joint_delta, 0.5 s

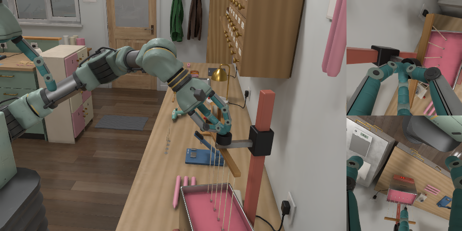R joints 159 20 -102 76 -98 159 85, 295 -109 1558, 0 0 -100, 0 100 0, 142, tips 0 -82 147, 71 41 147, -71 41 147. L joints 120 20 -97 69 -117 81 -102, 712 101 1403, 70 -12 -71, -50 -79 -36, 0, tips 0 3 145, 5 -5 146, -5 -5 146. Torso joints 496. Camera 651 -596 1746, -9 91 -41, 99 10 2

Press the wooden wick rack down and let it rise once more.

L528476502437528526444500t500501499i497502498m503502498
